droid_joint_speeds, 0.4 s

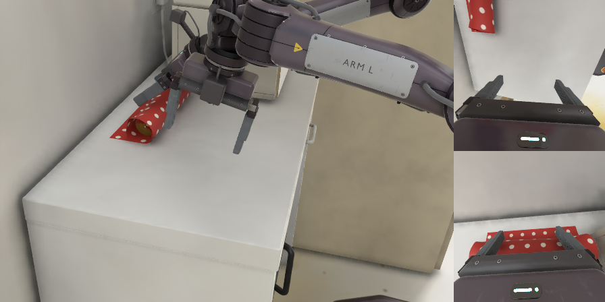R joints 19 4 -38 64 16 -33 23, 648 -55 60, 76 6 -64, 8 -100 0, 110. L joints -3 6 -10 103 -33 -86 -41, 455 151 96, 22 2 -98, -97 -8 -22, 110. Torso joints 839. Base. Camera 212 851 487, 24 -83 -50, -95 -31 6

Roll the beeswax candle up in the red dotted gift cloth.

[-0.28, 0.21, -0.13, 0.51, 0.17, -0.16, -0.02, 0.00, 0.01, 0.00, 0.00, -0.02, 0.00, 0.00, -0.01, 0.00, 0.000, 0.000, 0.000, 0.000]
